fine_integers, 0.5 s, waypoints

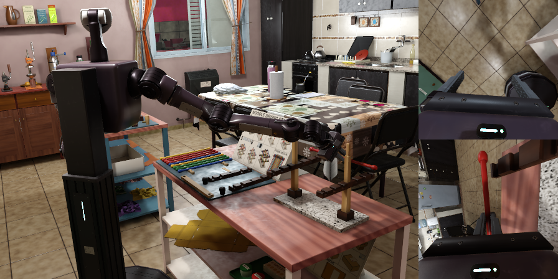R 272 -950 191, 47 -60 -65, -54 39 -75, 11. L 386 461 66, 13 9 -99, 0 -100 -9, 110. Base. Camera -1305 -993 725, 89 35 -27, 35 -93 -5
27232,-95003,19091,-11047,24444,-12025,1062,38609,46143,6573,-30490,8,-1923,11000,0,0,0

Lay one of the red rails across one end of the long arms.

26656,-95197,18421,-11061,24477,-12021,30,38653,46216,6509,-30504,5,-1920,11000,22,9,0
